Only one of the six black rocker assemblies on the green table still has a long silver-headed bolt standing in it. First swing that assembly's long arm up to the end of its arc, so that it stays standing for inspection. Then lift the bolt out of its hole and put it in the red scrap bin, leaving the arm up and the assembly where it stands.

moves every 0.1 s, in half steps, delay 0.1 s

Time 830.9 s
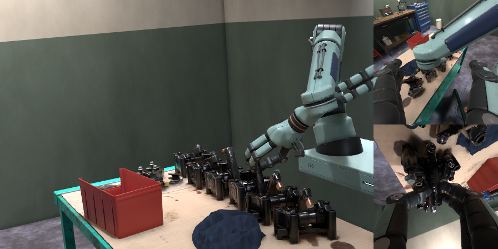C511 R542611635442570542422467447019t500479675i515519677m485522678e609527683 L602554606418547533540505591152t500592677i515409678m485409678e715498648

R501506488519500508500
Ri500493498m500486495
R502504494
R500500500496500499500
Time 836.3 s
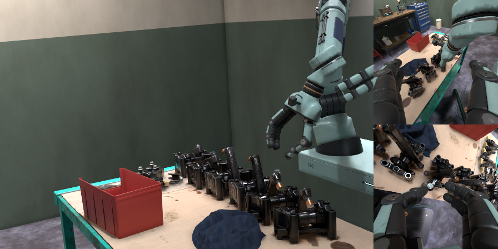C511 R560599635450587501445467577037t500469677i515530678m485530678e620502711 L602554606418547534541505591152t500592677i515409678m485409678e715498647

R515498505471524506500
R513500506469524505500
R513504504470524504500
R512506503472524504500
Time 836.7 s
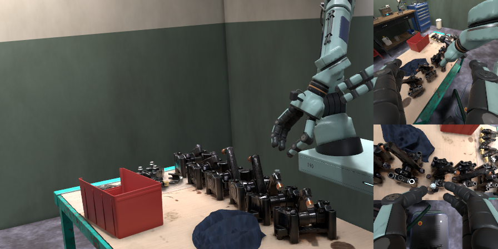C511 R563599636446584492461484591037t500469677i515530678m485530678e626500716 L602554606418547534541505591152t500592677i515409678m485409678e715498647

R507516504474522505500
R503526503476520505500
R498530499484514504500e541514481
R494528498e535516475
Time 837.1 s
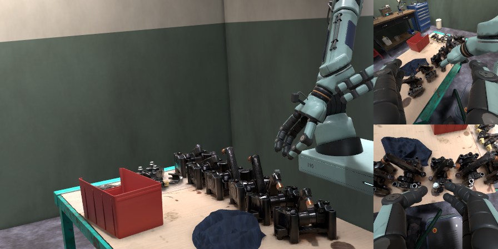C511 R564603637442580485476500597037t500469677i515530678m485529678e633500717 L602554606418547534541505591152t500592677i515409678m485409678e715498647

R494518498e520510483
hold
hold
hold
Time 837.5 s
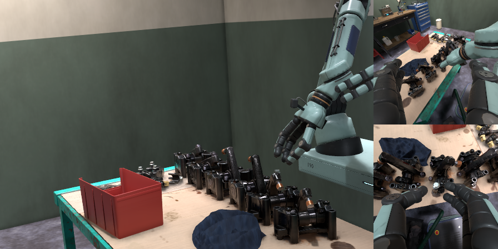C511 R563606636441579485477501597037t500469677i515530678m485529678e637502713 L602554606418547534541505591152t500592677i515409678m485409678e715498647

R496508499t500502500i500499500m500498500
R488518497t500502499m500498499e505510483
R481528494t500507498i500495499m500494498e509518471
R477534493t500501500i500500501m500499500e509524463
R476532495t500504499i500497499m500497499e510524465
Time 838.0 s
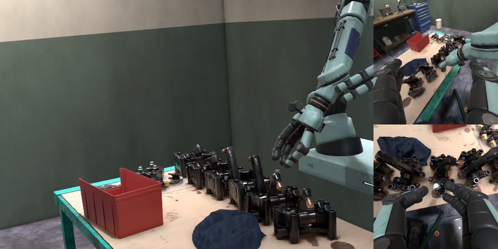C511 R561609636441579485477501597033t500472676i515528678m485527678e638504710 L602554606418547534541505591152t500592677i515409678m485409678e715498648

R480526496501500498500t500498501i500500501m500501501e511522470
R487520496
R488516497500500500500
R492510500
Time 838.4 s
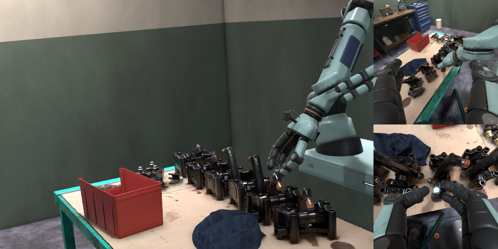C511 R557615634442580486477500597031t500473676i515527678m485526678e640508704 L602554606418547534540505591152t500592677i515409678m485409678e715498648

Rt500499500
hold
hold
Rt500503500i500495499m500496500
Rt500505500i500494499m500495500
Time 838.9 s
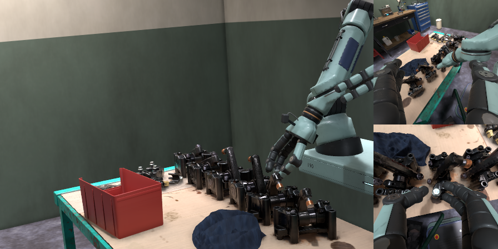C511 R556616634442580486477500597033t500472676i515527679m485527678e640509702 L602554606418547534541505591152t500592677i515409678m485409678e715498648

Ri500494500m500495500
Rt500505500i500495500m500495500
Rt500504500i500495500m500495500
Rt500504500i500495500m500495500
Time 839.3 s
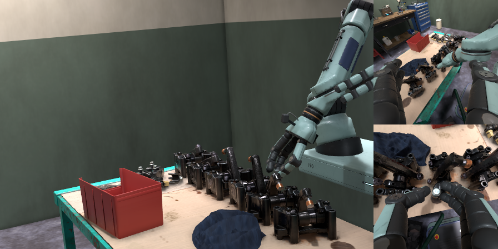C511 R556616634442580486477500597022t500477676i515521678m485521678e640509702 L602554606418547534541505591152t500592677i515409678m485409678e715498648

Rt500504500i500495500m500495500
Rt500504500i500495500m500495500
Rt500504500i500495500m500495500
Rt500499500i500495500m500495500
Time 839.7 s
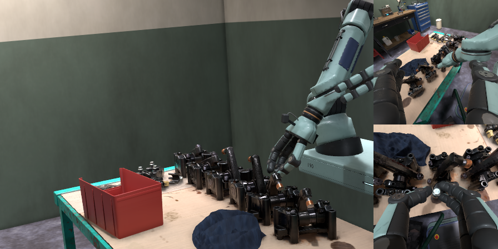C511 R556616634442580486477500597012t500481676i515515678m485516678e640509702 L602554606418547534541505591152t500592677i515409678m485409678e715498648

Rt500499500i500495500m500494500
Rt500502499i500499499m500498499
Rt500509497i500497498m500495497
Rt500514495i500494497m500492496
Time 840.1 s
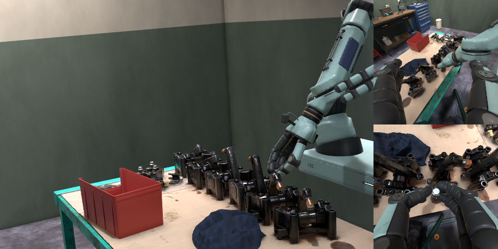C511 R556616635442580486477500597009t500480677i515511679m485513679e640509703 L602554606418547534541505591152t500592677i515409678m485409678e715498647

R500496500t500514494i500491496m500489495
R500490500t500512495e510502501
R500480500t500513495i500491496m500487495e515500505
R500468500e511494512
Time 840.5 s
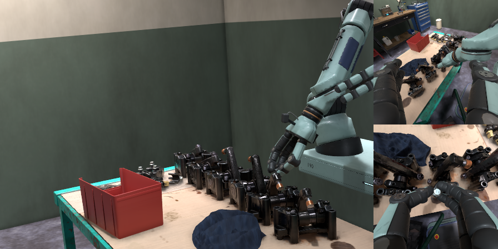C511 R556615634442580486477500597005t500484676i515511677m485513678e640509703 L602554606418547534541505591152t500592677i515409678m485409678e715498648

R500458500i500491496e503486520
R499452502e497484524
R499452502e496484526
R500450500e495484526
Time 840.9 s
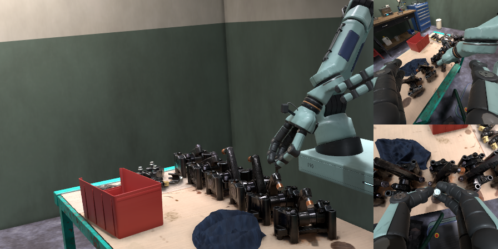C511 R556607634442580486477501597005t500484676i515511677m485513678e641507706 L602554606418547534541505591152t500592677i515409678m485409678e715498647

R500450500e495484524
R500450500e496486522
R500452500e496488520
R500454500e496490520
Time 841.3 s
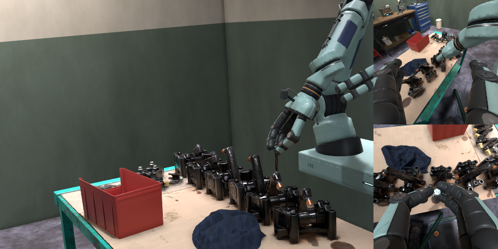C511 R556597634442580486477500597005t500484676i515511677m485513678e640503712 L602554606418547534541505591152t500592677i515409678m485409678e715498647

R500464500e498492514
R500476500e498496508
R500488500e499498504
Re499500502
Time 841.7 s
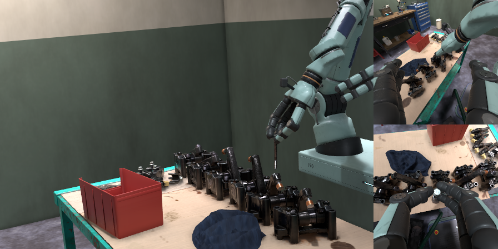C511 R556589634442580486477500597005t500484676i515511677m485513678e640501715 L602554606418547534541505591152t500592677i515409678m485409678e715498647

R500498500
hold
hold
R498488501
R494470500
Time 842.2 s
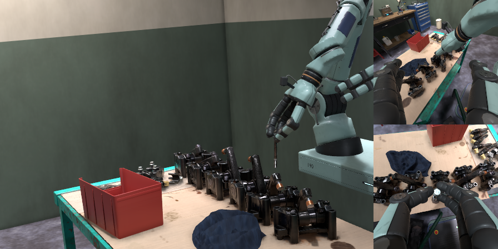C511 R556588634442580486477500597005t500484676i515511677m485513678e639501715 L602554606418547534541505591152t500592677i515409678m485409678e715498648

R485446500
R471428498499498502500
R445426496499496502500
R421440493499494504500
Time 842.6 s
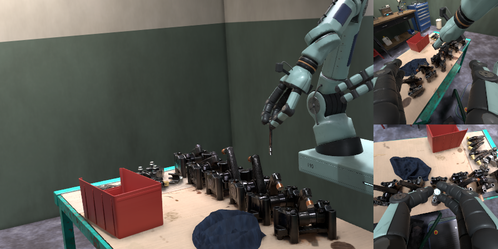C511 R552576634441579485476501597005t500484676i515511677m485513678e637499719 L602554606418547534541505591152t500592677i515409678m485409678e715498648

R402466492499490504500
R396488492498488506500
R392502493496488505500
R392506491496488505500
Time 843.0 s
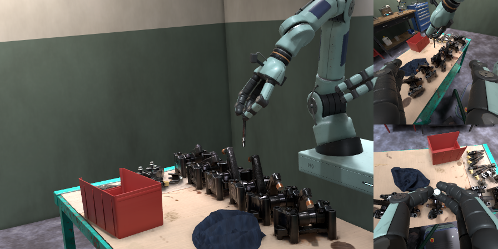C511 R531570632440578481469500595005t500484676i515511677m485513678e625499717 L602554606418547534540505591152t500592677i515409678m485409678e715498648

R390508490496488507500
R390508490496488507500
R392508491496488505500
R392508491496488505500
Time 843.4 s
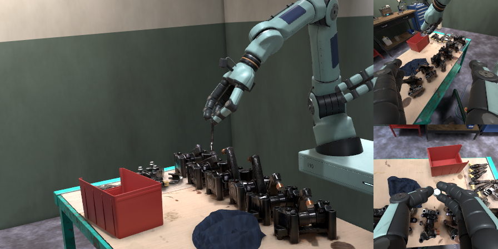C511 R508572630439575475462501593005t500484676i515511677m485513678e610502714 L602554606418547533540505591152t500592677i515409678m485409678e715498648

R392510491496488505500
R390508490496488507500
R391508489496488507500i500492498m500488495
R393508489494488507500
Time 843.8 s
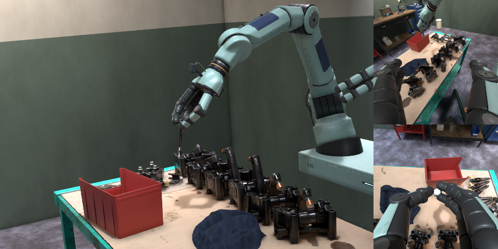C511 R485573628439572469455500589005t500484676i515511677m485513678e593508712 L602554606418547533540505591152t500592677i515409678m485409678e715498648

R392508491494488505500
R390510490496488505500
R393518489496488505500
R397528488496488505500
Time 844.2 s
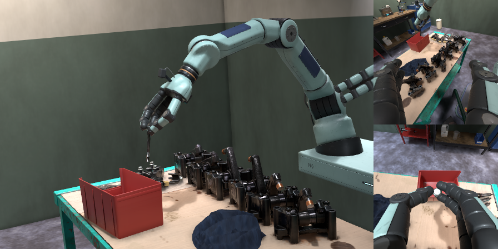C511 R462575627439570462448500585005t500484676i515511678m485513678e574518711 L602554606418547533540505591152t500592677i515409678m485409678e715498648

R405544491497490503500
R415564492499490502500
R438586492500494500500
R459598492501496498500
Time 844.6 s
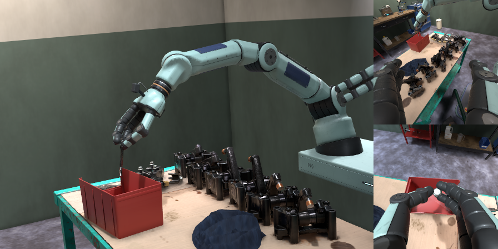C511 R443586625441569458442500581005t500484676i515511678m485513678e556537708 L602554606418547533540505591152t500592677i515409678m485409678e715498648

R477602493501498498500
R482600497501500496500
R490584497
R494562498501500498500
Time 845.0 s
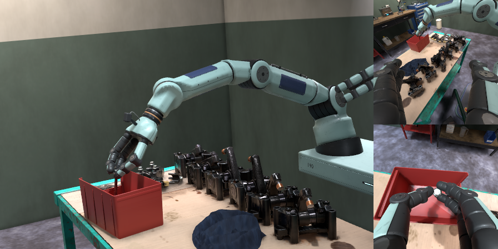C511 R437607624443571459441501581005t500484676i515511678m485513678e549551706 L602554606418547534540505591152t500592677i515409678m485409678e715498648

R498540499
R500528500
R500514500
hold
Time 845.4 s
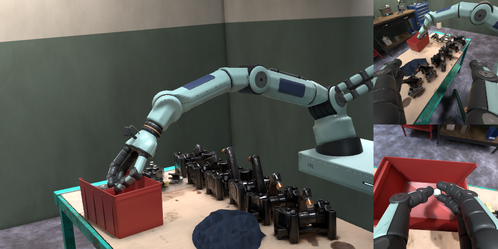C511 R437615624444572459441501581005t500484676i515511678m485513678e547555705 L602554606418547534541505591152t500592677i515409678m485409678e715498648

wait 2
R500500500t500507497i500496498m500494497
Rt500499500i500499500m500499500
Ri500501500m500501500
hold
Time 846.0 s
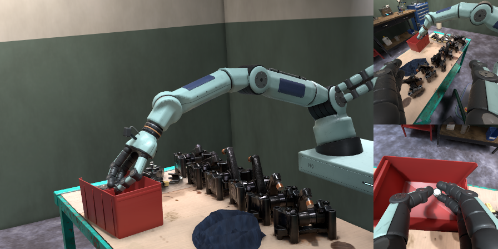C511 R437615624444572459441501581006t500483676i515511678m485513678e547555705 L602554606418547534541505591152t500592677i515409678m485409678e715498648

Rt500500499i500501500m500501500
Rt500499500i500502500m500501500
Rt500495500i500506500m500505500
Rt500490500i500514499m500511499
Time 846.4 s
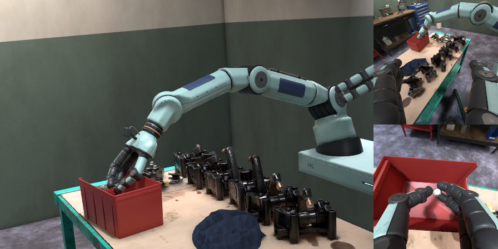C511 R437615624444572459441501581009t500482676i515512678m485515678e547555705 L602554606418547534541505591152t500592677i515409678m485409678e715498648

Rt500490500i500516499m500513499
Rt500494500i500510500m500508500
Rt500499501i500503501m500503501
hold
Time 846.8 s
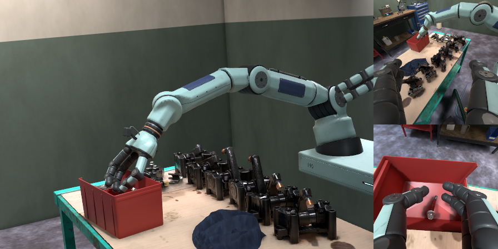C511 R437615624444572459441501581032t500472676i515527677m485526678e547555705 L602554606418547534541505591152t500592677i515409678m485409678e715498648

Rt500501500m500499500
hold
R502494501
R505484504
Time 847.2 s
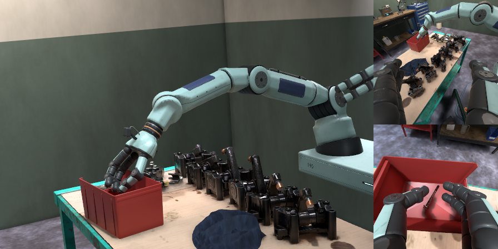C511 R437615624444572459441501581030t500473677i515526678m485526678e547555705 L602554606418547534541505591152t500592677i515409678m485409678e715498648

R510466507
R517448513
R524430518
R533420522
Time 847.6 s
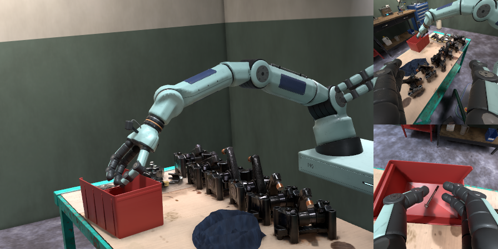C511 R439609625444571459441501581030t500473676i515526678m485526678e549549707 L602554606418547534541505591152t500592677i515409678m485409678e715498648

R541416531e533416537
R546420534
R549424538
R554428537
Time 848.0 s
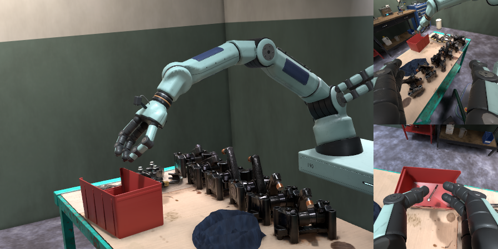C511 R447592631443571458441501581030t500473676i515526678m485526678e556532714 L602554606418547534541505591152t500592677i515409678m485409678e715498647

R551432538
R547438537
R538452528
R524468518
